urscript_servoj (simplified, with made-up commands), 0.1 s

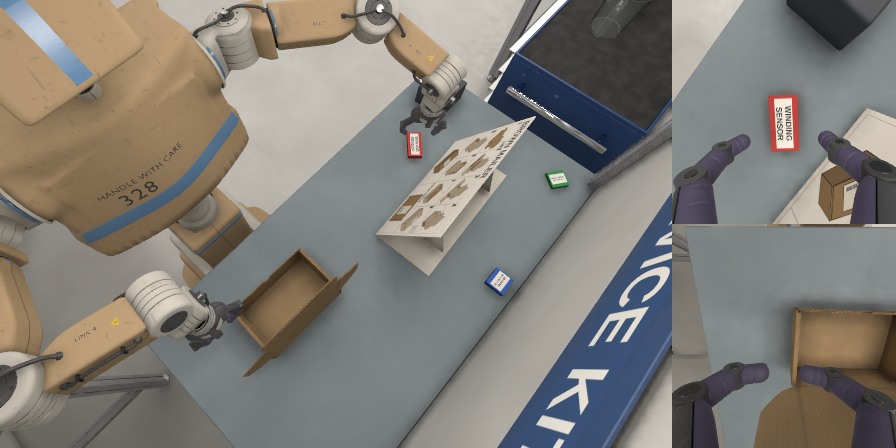R joints 97 18 -96 106 -84 5 90, 354 -145 188, 1 0 -100, 4 100 0, 27, tips 0 -22 130, 0 21 131. L joints 94 60 -128 59 -67 12 -47, 329 625 89, -12 13 -98, 75 66 0, 70, tips 0 44 146, 0 -43 146. Torso joints 627. Base. Camera 601 -29 1049, -25 26 -93, 73 68 -1
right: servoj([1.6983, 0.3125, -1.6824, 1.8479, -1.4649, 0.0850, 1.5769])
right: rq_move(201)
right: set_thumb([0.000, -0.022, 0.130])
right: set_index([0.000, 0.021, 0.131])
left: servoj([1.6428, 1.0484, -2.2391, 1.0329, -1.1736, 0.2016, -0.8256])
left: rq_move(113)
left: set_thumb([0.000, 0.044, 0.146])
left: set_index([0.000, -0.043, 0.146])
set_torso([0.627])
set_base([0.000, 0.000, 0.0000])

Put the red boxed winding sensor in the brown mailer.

right: set_index([0.000, 0.022, 0.131])
left: servoj([1.4384, 1.0002, -2.1436, 0.9114, -1.0757, 0.2063, -0.8443])
left: rq_move(122)
left: set_thumb([0.000, 0.043, 0.146])
left: set_index([0.000, -0.041, 0.146])
set_base([0.000, 0.000, 0.0001])
